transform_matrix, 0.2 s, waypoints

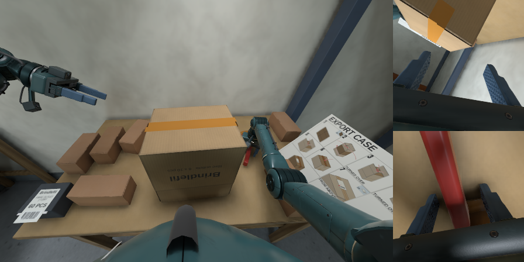R 575 -333 18, 0 -1 -100, 51 86 -1, 62. L 516 281 407, 5 -86 -50, 93 22 -28, 80. Base. Head -4 41. Camera 113 -6 601, 75 -5 -66, -7 -100 0
right matrix: -0.857 0.515 -0.001 0.575 0.515 0.857 -0.009 -0.333 -0.004 -0.008 -1.000 0.018; gripper: 0.062
left matrix: -0.352 0.935 0.049 0.516 0.456 0.217 -0.863 0.281 -0.818 -0.282 -0.502 0.407; gripper: 0.080
base: 0.000 0.000 0.000
head: -0.070 0.717

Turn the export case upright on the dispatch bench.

right matrix: -0.858 0.513 0.000 0.575 0.513 0.858 -0.010 -0.333 -0.005 -0.009 -1.000 0.026
